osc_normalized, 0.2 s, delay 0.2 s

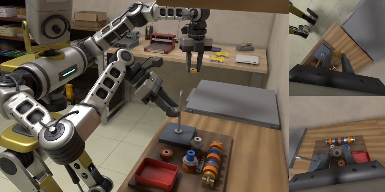R 521 -84 194, 76 6 -64, 8 -100 0, 40. L 537 198 234, 0 0 -100, 90 44 0, 29. Base. Camera 648 -786 554, -27 87 -41, 95 31 2

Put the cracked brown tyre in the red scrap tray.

[-0.002, -0.172, -0.223, -0.002, 0.001, -0.075, 0.46, 0.000, 0.000, 0.000, 0.000, 0.000, 0.000, 1.00, 0.000, 0.000, 0.000]
